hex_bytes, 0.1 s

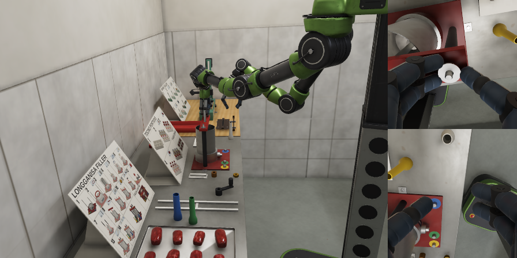R 195 537 1755, 2 100 -3, 100 -2 6, 41, tips 0 -30 145, 12 28 146, -12 28 146. L 41 531 1628, 2 100 -2, 36 1 93, 17, tips 0 17 145, 12 -18 146, -12 -18 147. Base. Camera 1567, -2 36 93, 100 5 0

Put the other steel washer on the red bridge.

800800800800800800AD4800800800800800800800800800800800800800800800E068008008008007F18068007EB80B800800800
